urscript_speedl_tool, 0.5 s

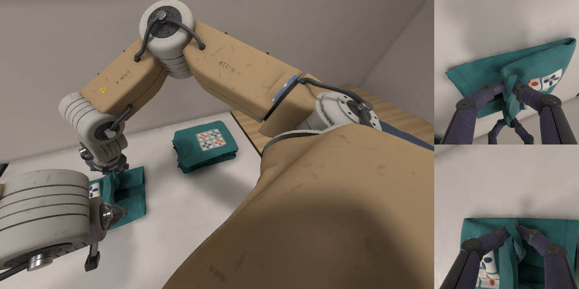R -367 433 253, -52 83 19, 84 45 30, 1, tips 0 1 145, 0 19 145. L -302 438 113, -41 87 28, -89 -32 -33, 1, tips 0 10 146, 0 -7 145. Base. Head -54 49. Camera 496, 0 76 65, 100 0 0

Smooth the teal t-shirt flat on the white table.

speedl(in_tool([0.001, -0.003, -0.001, 0.02, 0.00, 0.01]), a=5) # right
rq_move(255) # right
set_thumb([0.000, 0.000, 0.000]) # right
set_index([0.000, 0.000, 0.000]) # right
speedl(in_tool([0.000, 0.002, -0.001, -0.02, -0.01, 0.01]), a=5) # left
rq_move(255) # left
set_thumb([0.000, 0.000, 0.000]) # left
set_index([0.000, 0.000, 0.000]) # left
set_base([0.000, 0.000, 0.000])
set_head([0.00, 0.00])
